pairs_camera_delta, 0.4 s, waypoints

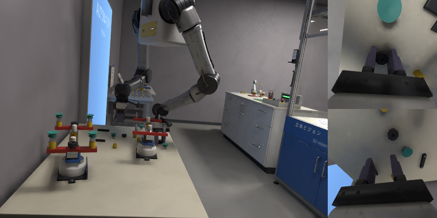R -254 60 1450, -10 98 18, 4 18 -98, 36. L -22 179 1375, -2 100 -7, -95 -4 -32, 28. Base. Camera 439, 10 -98 -18

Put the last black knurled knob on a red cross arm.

R: position x=+2 y=+4 z=-1 grip=+11 | L: position x=+1 y=-6 z=-1 grip=-27 | base forward=+0 left=+0 turn_left=+0.0
